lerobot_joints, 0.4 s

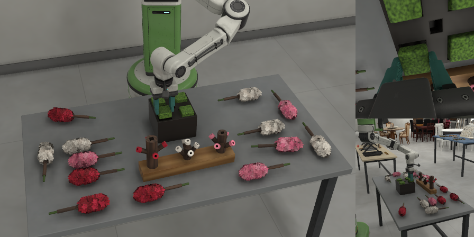R joints -60 74 110 106 -68 -76 113, 709 20 845, 1 0 -100, -26 97 0, 49. Torso joints 478. Base. Camera 2179 43 2005, -77 2 -63, 1 100 1
{"j1.pos": -60.0, "j2.pos": 73.6, "j3.pos": 110.1, "j4.pos": 106.4, "j5.pos": -67.7, "j6.pos": -76.2, "j7.pos": 112.7, "grip.pos": 53, "t1.pos": 477.6, "forward.pos": 0.0, "left.pos": 0.0, "turn_left.pos": 0.0}

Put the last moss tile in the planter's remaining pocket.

{"j1.pos": -55.8, "j2.pos": 73.8, "j3.pos": 109.9, "j4.pos": 101.9, "j5.pos": -71.5, "j6.pos": -80.1, "j7.pos": 113.7, "grip.pos": 50, "t1.pos": 477.6, "forward.pos": -0.2, "left.pos": 0.1, "turn_left.pos": 0.0}
